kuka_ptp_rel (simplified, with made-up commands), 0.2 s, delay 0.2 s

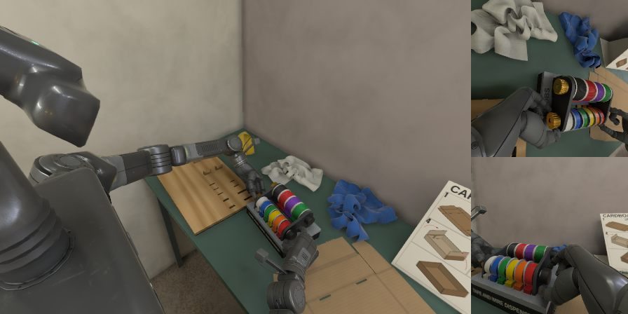R joints 9 13 -39 98 -22 -21 77, 483 34 78, 45 65 -61, 86 -12 50, 23, tips 15 20 125, 15 73 126, 6 43 74, -10 41 64, -22 40 58. L joints 52 37 -54 47 107 -76 26, 517 229 75, -47 -81 -35, -70 10 71, 22, tips 15 -21 124, 15 -73 125, 6 -43 73, -10 -40 65, -22 -40 57. Torso joints 379. Base. Camera 71 -235 741, 48 64 -60, 79 -61 -3

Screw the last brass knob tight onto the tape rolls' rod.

R: PTP_REL {A1 0.02, A2 -0.06, A3 0.00, A4 -0.04, A5 -0.02, A6 0.00, A7 -0.02}
R: GRIP(0.9)
R: SET_thumb({thumb_x 0.0, thumb_y 7.3, thumb_z -1.5})
R: SET_index({index_x 0.9, index_y -6.3, index_z -1.7})
R: SET_middle({middle_x 0.1, middle_y -0.1, middle_z -1.3})
R: SET_little({little_x -0.3, little_y 1.0, little_z -1.0})
L: GRIP(17.6)
L: SET_thumb({thumb_x 0.1, thumb_y 4.3, thumb_z 0.1})
L: SET_index({index_x 0.2, index_y 3.6, index_z 0.1})
